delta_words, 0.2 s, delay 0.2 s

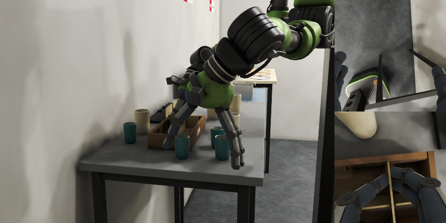R 25 294 1264, -36 92 18, 29 -7 96, 0, tips 0 -9 145, 12 7 147, -12 7 146. L 61 219 644, -13 99 -4, -87 -10 49, 126, tips 0 75 145, 12 -74 147, -12 -74 147. Base. Camera 355, 0 21 98, 100 2 0

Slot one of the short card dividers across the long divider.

R down 10 away 1t500508497i500494498m500493497 L right 0 tipaway 0 B500500500
